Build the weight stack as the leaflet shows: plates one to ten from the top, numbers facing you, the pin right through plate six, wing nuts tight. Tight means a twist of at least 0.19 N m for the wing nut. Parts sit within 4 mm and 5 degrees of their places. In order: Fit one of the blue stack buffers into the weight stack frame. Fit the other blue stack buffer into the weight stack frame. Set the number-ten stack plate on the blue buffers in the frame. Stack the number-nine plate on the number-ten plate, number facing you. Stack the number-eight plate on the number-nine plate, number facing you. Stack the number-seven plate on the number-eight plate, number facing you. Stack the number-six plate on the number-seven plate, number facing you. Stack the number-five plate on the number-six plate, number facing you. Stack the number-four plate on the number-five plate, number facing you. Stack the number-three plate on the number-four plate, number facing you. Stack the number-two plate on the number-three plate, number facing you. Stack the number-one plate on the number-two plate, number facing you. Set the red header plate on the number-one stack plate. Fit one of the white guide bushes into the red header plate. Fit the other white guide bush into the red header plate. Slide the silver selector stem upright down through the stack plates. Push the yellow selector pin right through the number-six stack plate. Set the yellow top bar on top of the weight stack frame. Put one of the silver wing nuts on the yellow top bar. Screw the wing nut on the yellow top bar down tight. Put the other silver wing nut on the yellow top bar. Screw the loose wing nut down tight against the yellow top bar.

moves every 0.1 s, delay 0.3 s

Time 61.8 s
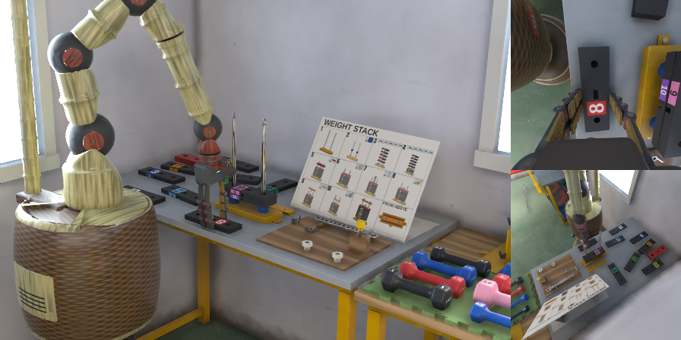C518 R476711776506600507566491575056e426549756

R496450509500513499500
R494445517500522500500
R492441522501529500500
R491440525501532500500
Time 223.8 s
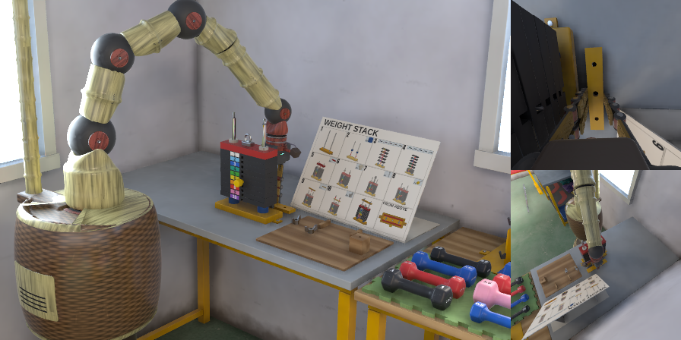C518 R519708811495600495567507574031e455566778

R501435511
R499435510
R496434507
R492434503
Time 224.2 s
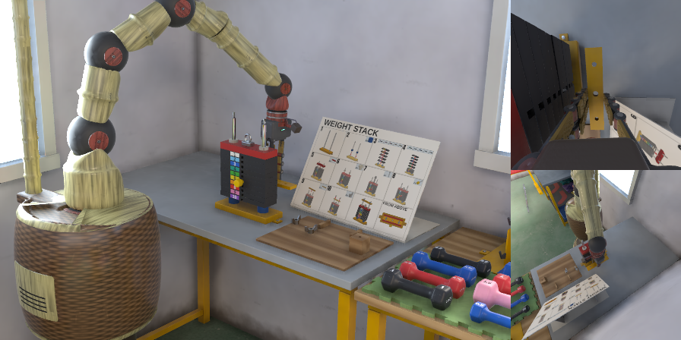C518 R520688814495600495567507574031e448557776

R487435499
R483436495
R480438491
R479439489
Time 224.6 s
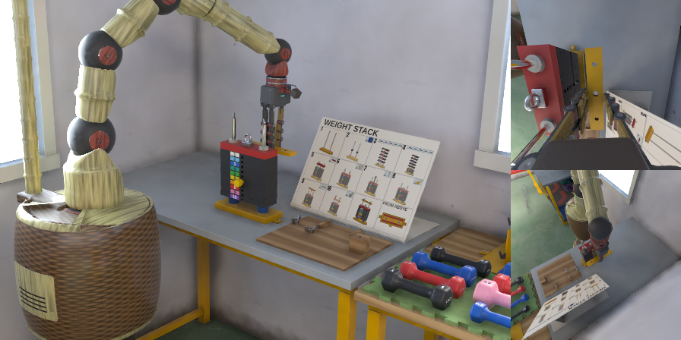C518 R519663817496600495567507574031e439549772

R478448482
R479460475
R481478468
R485492467
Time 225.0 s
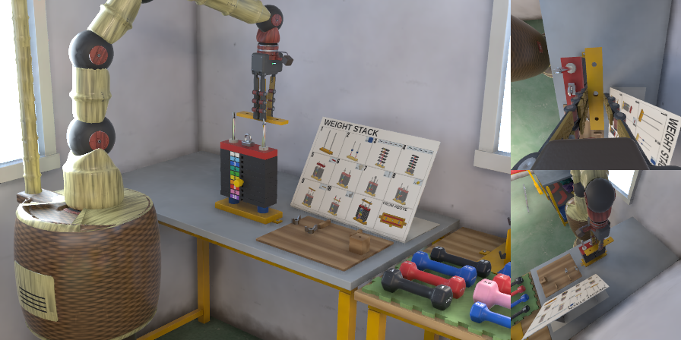C518 R511638814496600495567506574031e427541765

R490506476
R496512488
R499510497
hold
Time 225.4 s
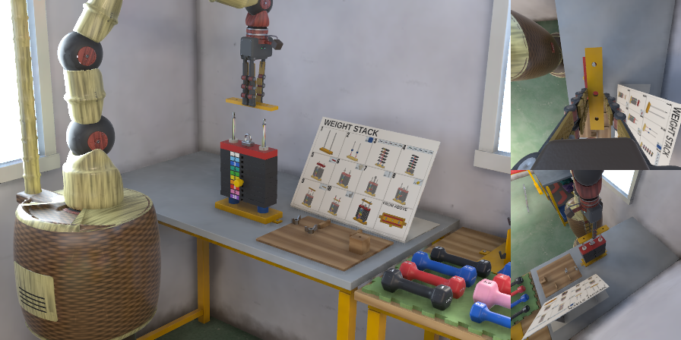C518 R504628803496600495567506574031e417537757

hold
hold
hold
hold
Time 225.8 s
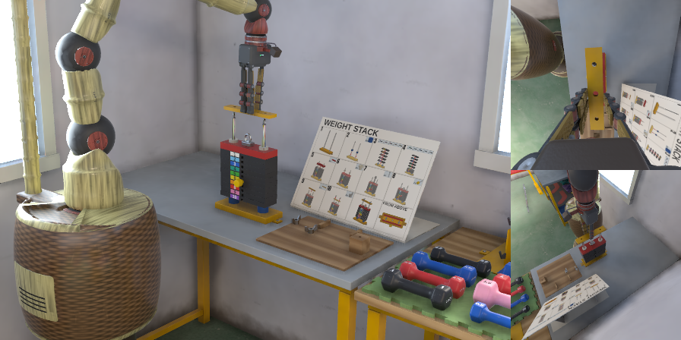C518 R503633800495600495567507574031e416537757

hold
R500498499
hold
hold
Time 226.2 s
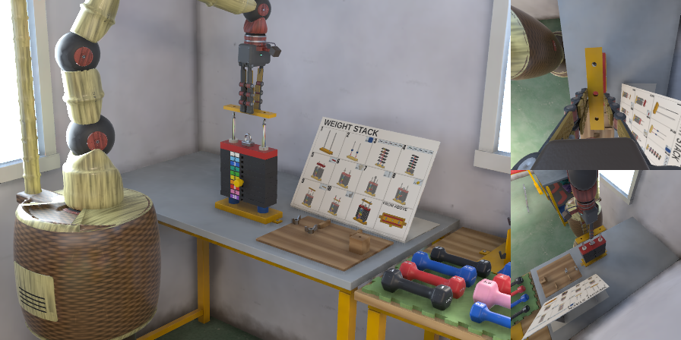C518 R503632800495600495567507574031e416537756

hold
R497501500
R496506501
R496510501
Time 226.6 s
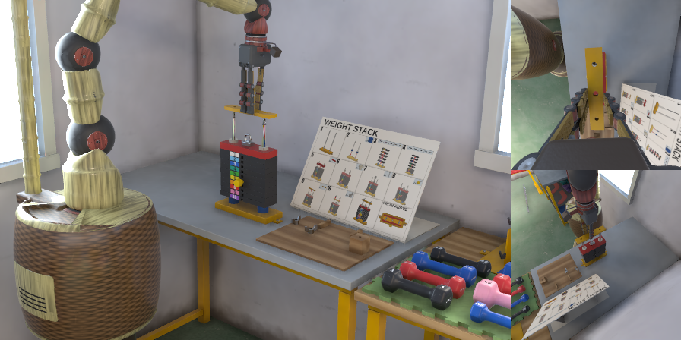C518 R503633800495600495567507574031e416537757

R498511500
R499509499
R499506499
R499501500
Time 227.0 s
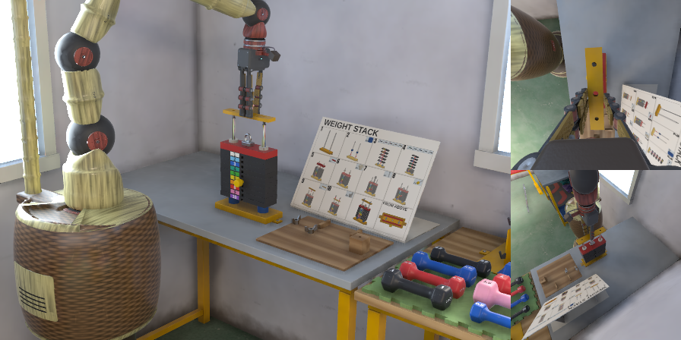C518 R502636800495600495567507574031e416537757

hold
hold
R499500500500500500511
R499499500
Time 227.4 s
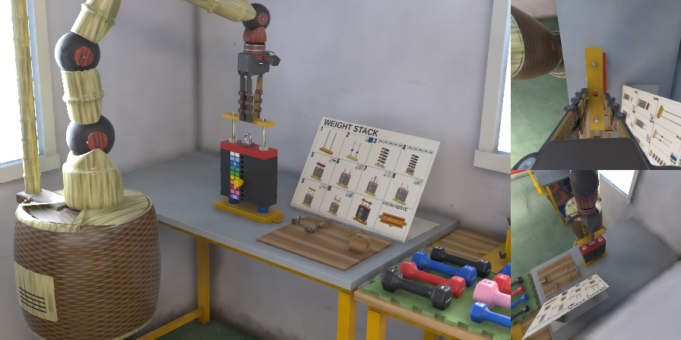C518 R502639800495600495567507574031e417538757

hold
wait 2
R499498499
hold
hold
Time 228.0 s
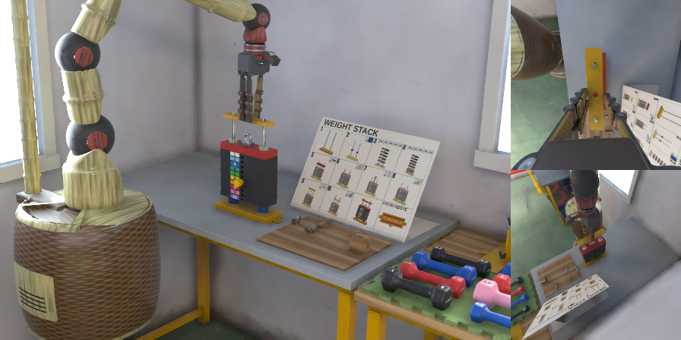C518 R502639800495600495567507574037e417538757

hold
hold
R499488499
R497478497
R490475489
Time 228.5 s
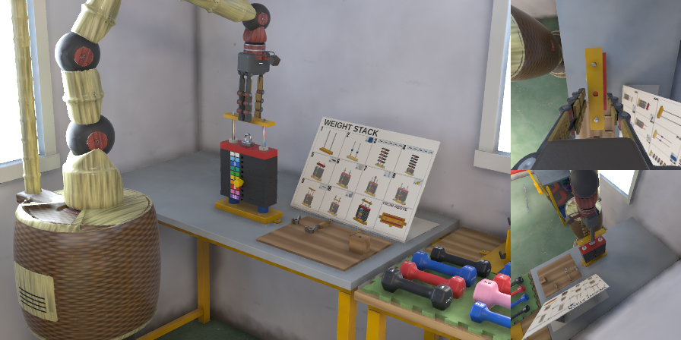C518 R502639800495600495567507574043e417538757

R481481479
R473489469
R471497464500502500500
R482508467500507500500
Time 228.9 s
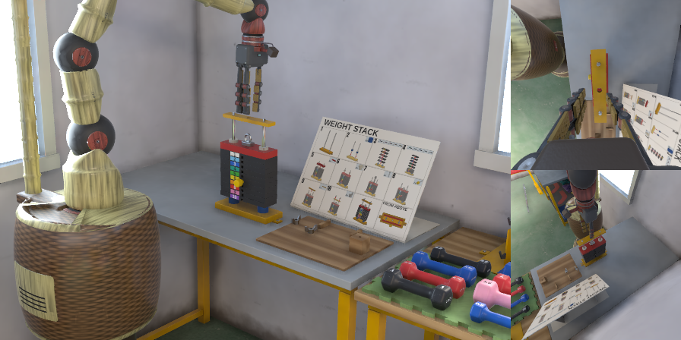C518 R500632797495600495567507574043e414536755

R497517471500513500500
R513528472500520500500
R522537468500526500500
R527542465500530499500
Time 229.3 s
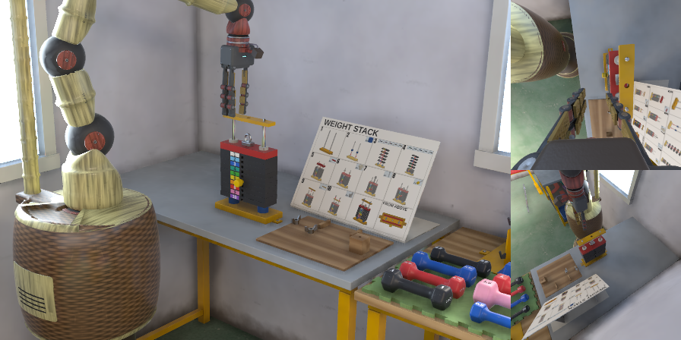C518 R491632784496600496571505570043e402535748

R531543465500532498500
R537541469500532498500
R544538475500531498500
R550537483500531498500
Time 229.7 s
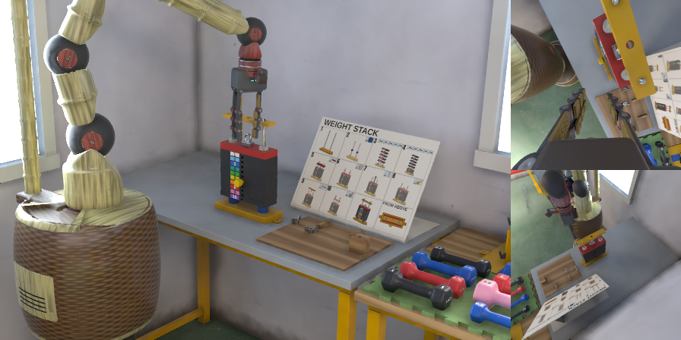C518 R500648772495600498592505539043e409537749

R551538491499531497500
R543543504499532497500
R533548515499533497500
R523551524499532497500
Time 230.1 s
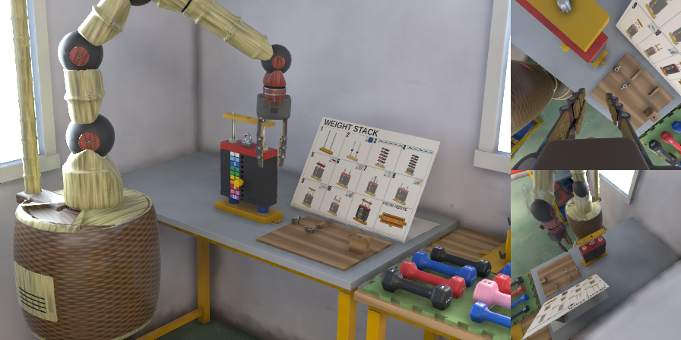C518 R518664763496600501600504496043e428542750

R517552527499530497500
R512547525500526497500
R509540520500520498500
R505531512500511498500
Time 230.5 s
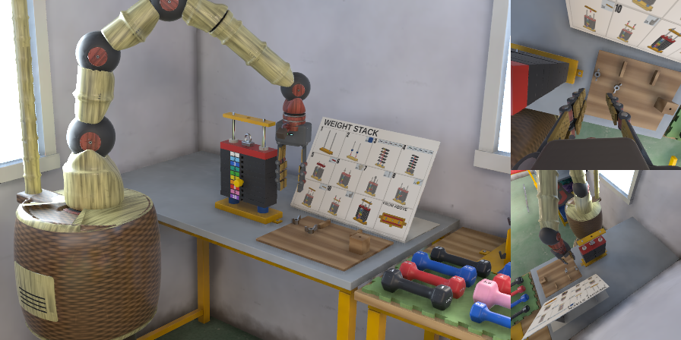C518 R531684768498600500588502453043e447552754

R501524505
R499513502501501499500
hold
hold
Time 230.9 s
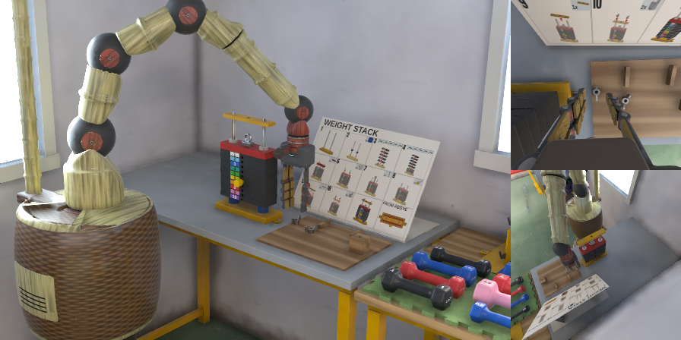C518 R535701775499600499575500434043e458561759

R499498500500500499500
hold
hold
R500505499500500500491
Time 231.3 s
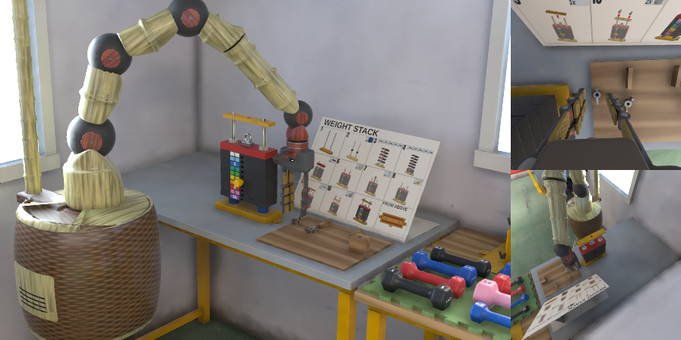C518 R535703775500600500574500433043e459563759

R500512497
R499516497
R499514499
R499507500
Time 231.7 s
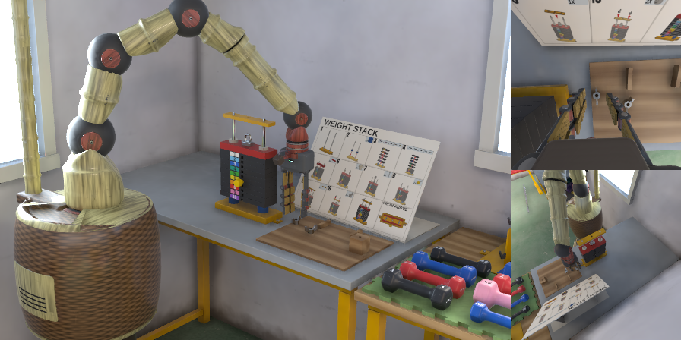C518 R535704775500600500574500433043e459563759

hold
R499498500
hold
hold
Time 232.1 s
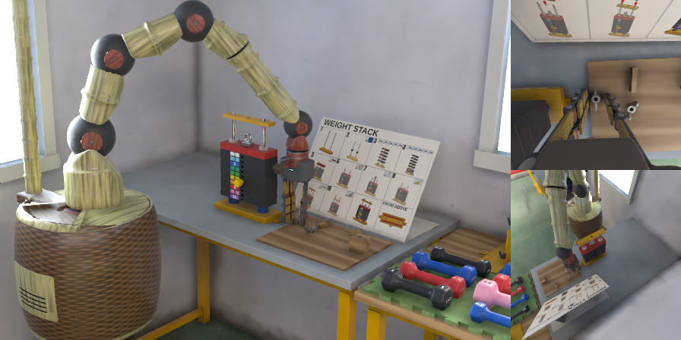C518 R535710774500600500574500433034e462566760

hold
R499498500500500500466
hold
hold
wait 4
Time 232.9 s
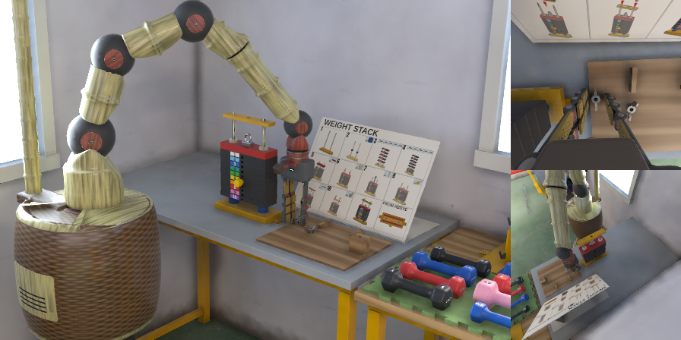C518 R535710775500600500574500433034e463566760

hold
hold
hold
R499497500
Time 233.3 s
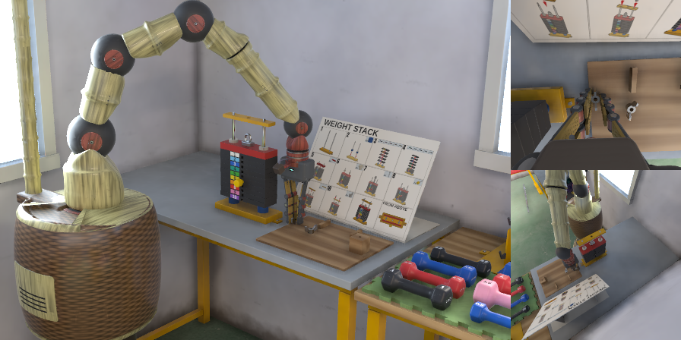C518 R535710774500600500574500433016e463566760

R499488500
R498477500
R499464500
R499455500
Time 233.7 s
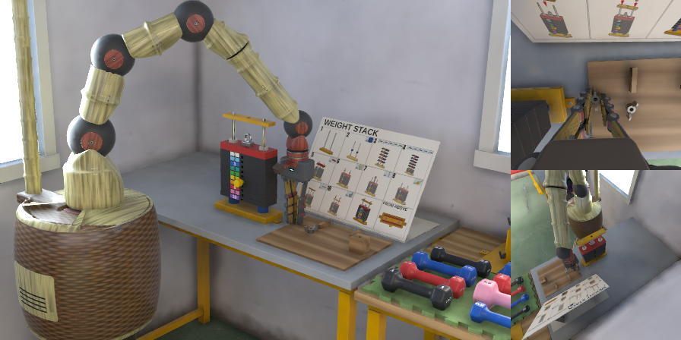C518 R535710774500600500574500433015e462566760

R499445499
R499438499
R499433500
R499433500
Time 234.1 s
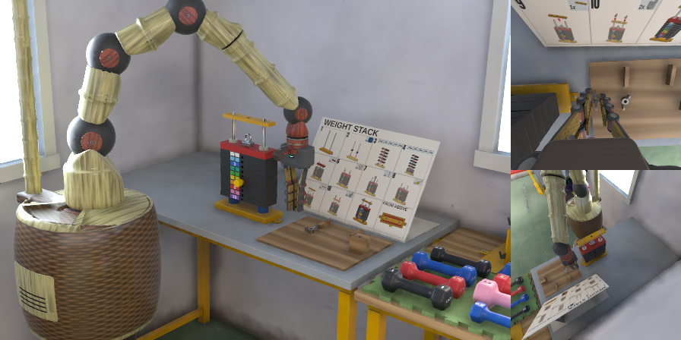C518 R535698775500600500574500433015e457560758

R499433500
R499434500
R499434500
R496435502
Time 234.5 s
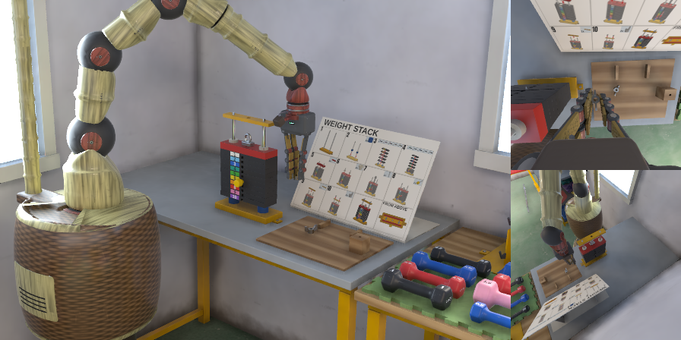C518 R535672774500600500574500433015e446550756

R487439510
R477446520
R467456529
R462466534
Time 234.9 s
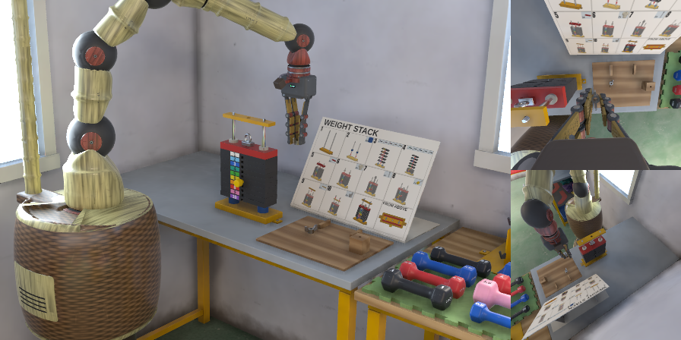C518 R535646775500600500574500433015e437543754

R462483534
R467500530
R479513520
R490517510
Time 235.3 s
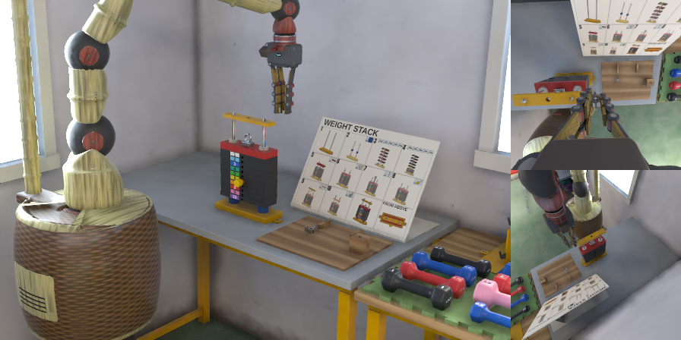C518 R523628785501600500574499433015e425538755

R497512502
hold
hold
hold
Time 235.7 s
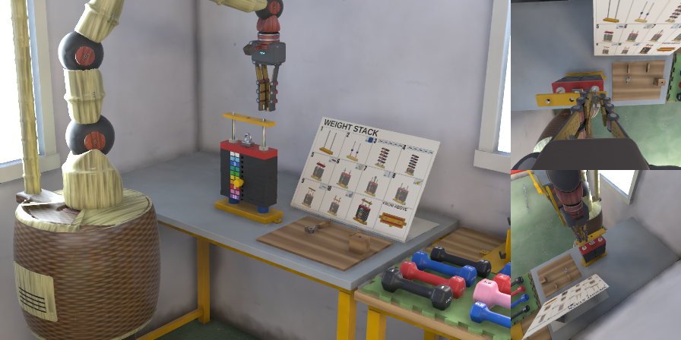C518 R514631794500600499574500433015e420537756

R499499500
R499499500
R497500498
R494501494
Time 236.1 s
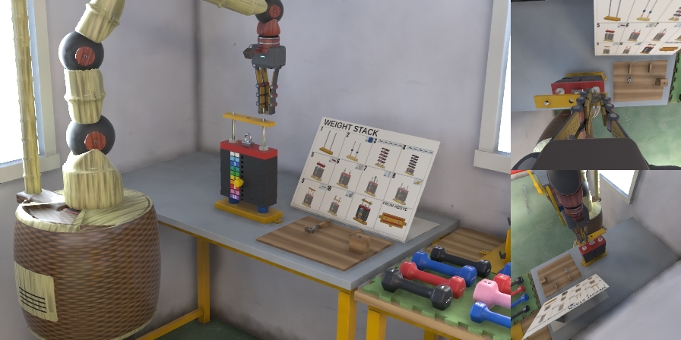C518 R514632794500600500574500433015e420537756

R492503491
R493504492
R495505495
R498505499
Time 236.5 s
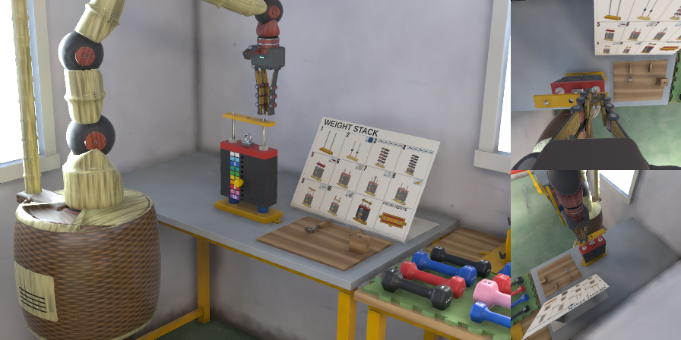C518 R514633794500600500574500433015e420537756

R499503500500512500500
R499501500500532500500
R499501500501549500500
R498501500501555500500
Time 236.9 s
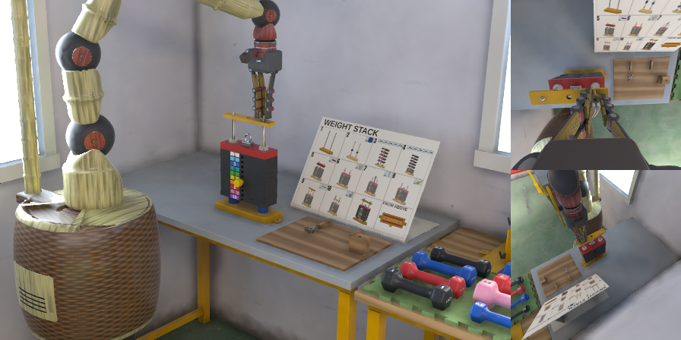C518 R512635791500600500574500433015e418537755

R498501500501557499500
R498501500500557500500
R498501500501557500500
R498501500501556500500
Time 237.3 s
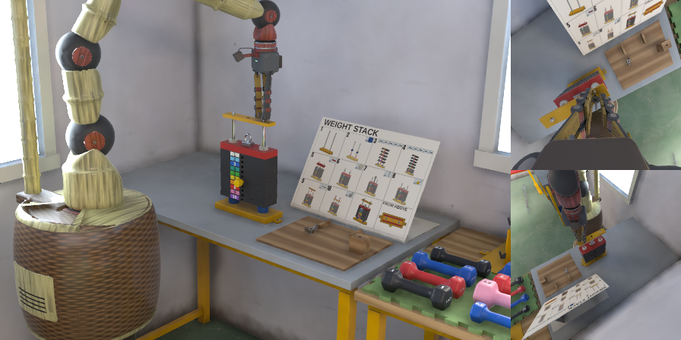C518 R512635791500600500526500404015e418537755

R498499500501545500500
R498496501500524500500
R498495501
hold
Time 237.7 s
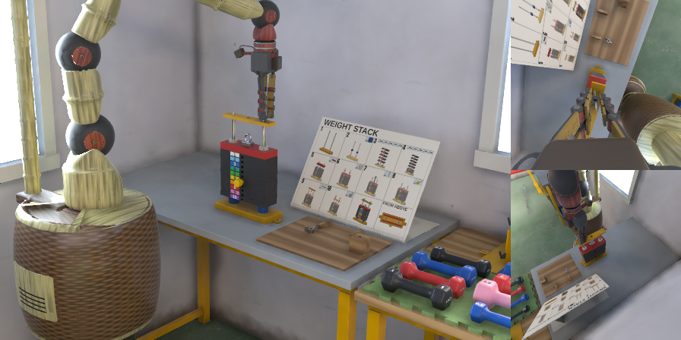C518 R511635791500600500450500413015e418537755

hold
R498495500501500500535
hold
hold
hold
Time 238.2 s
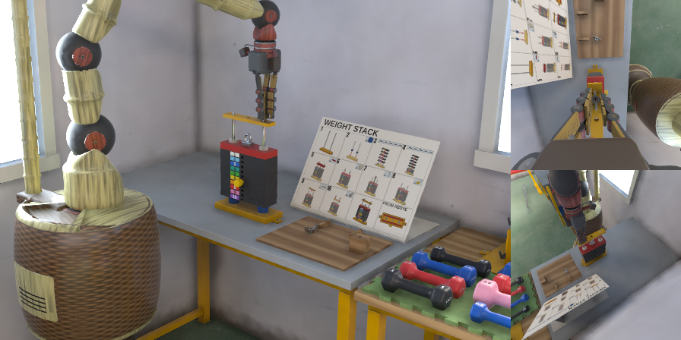C518 R511635791500600499433499425015e418537755

hold
hold
hold
R500499500
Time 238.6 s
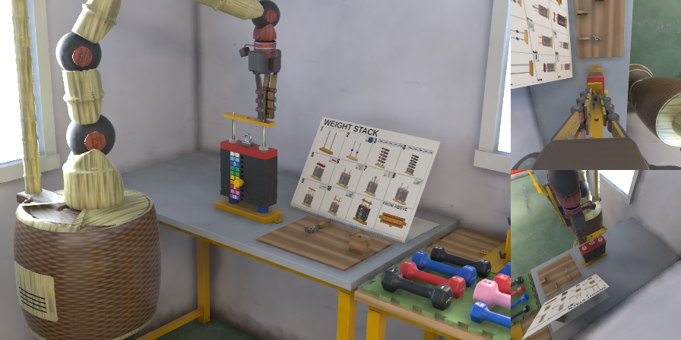C518 R511635791499600500433500425017e418537754

hold
hold
hold
hold
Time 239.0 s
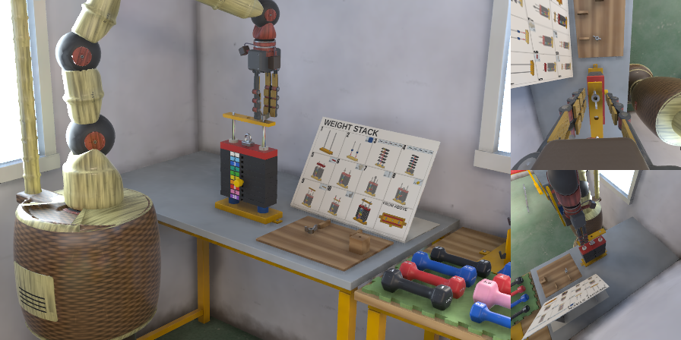C518 R511635791499600500433500425048e418537755

R497498508
R496498516
R497498521
R500498520
R506497518500496499500
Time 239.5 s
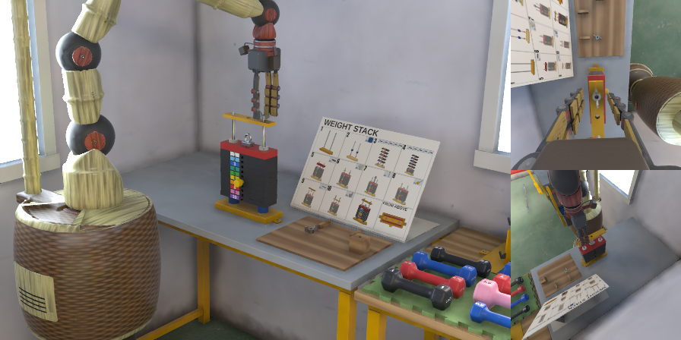C518 R511634793499600500433500425050e418537755

R512498515500491499500
R517498507500488500500
R520499497500488500500
R518498488501488500500
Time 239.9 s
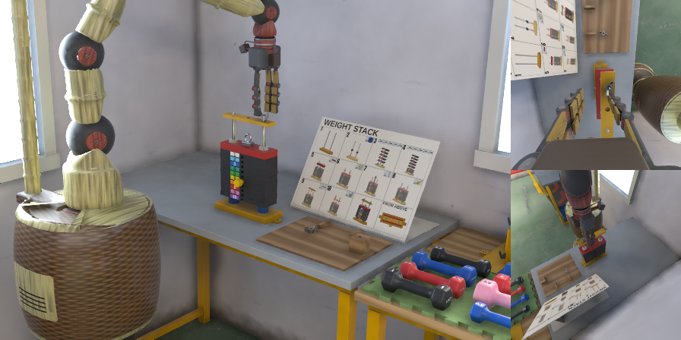C518 R512634801500600499436500423050e420538758

R512498483501488500500
R501498481500488500500
R492499481500489499500
R482499486500489499500
